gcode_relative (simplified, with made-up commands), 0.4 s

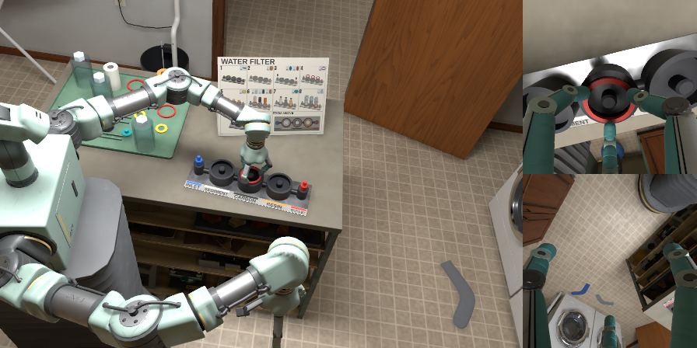R 599 -284 320, 0 0 -100, 0 100 0, 142, tips 0 -82 147, 71 41 147, -71 41 147. L 598 322 71, 0 0 -100, 100 1 0, 56, tips 0 33 147, 33 -19 147, -33 -19 147. Base. Camera 455 -686 1321, 11 62 -78, 99 -6 9

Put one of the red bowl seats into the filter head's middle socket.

T2 G91 G1 X-0.3 Y-0.1 Z-2.5 A0.0 B0.0 C0.0 S41.6
T2 M100 (thumb) 0.0 2.4 0.5
T2 M100 (index) 1.6 -1.5 0.4
T2 M100 (middle) -2.1 -1.4 0.9
